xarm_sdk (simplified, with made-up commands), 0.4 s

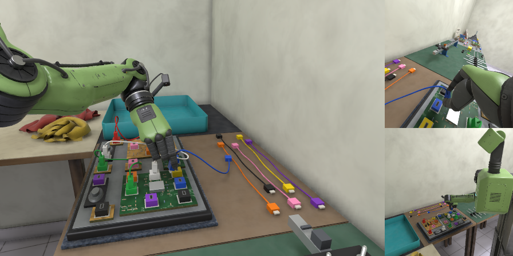R 304 -488 105, 17 -24 -96, -72 -69 4, 6, tips 15 32 124, 16 61 125, 7 44 63, -10 42 56. Base. Camera -140 -763 359, 85 43 -32, 45 -90 -1
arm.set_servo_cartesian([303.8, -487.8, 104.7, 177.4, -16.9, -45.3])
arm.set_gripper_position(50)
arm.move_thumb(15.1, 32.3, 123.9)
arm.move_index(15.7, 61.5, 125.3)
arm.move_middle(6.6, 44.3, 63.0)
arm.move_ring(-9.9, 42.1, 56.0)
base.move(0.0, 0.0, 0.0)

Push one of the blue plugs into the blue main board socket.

arm.set_servo_cartesian([300.3, -472.9, 99.3, 179.4, -17.3, -49.5])
arm.set_gripper_position(0)
arm.move_thumb(16.9, 50.5, 117.6)
arm.move_index(17.7, 44.4, 118.8)
arm.move_middle(6.5, 44.3, 62.9)
arm.move_ring(-9.9, 42.1, 55.9)
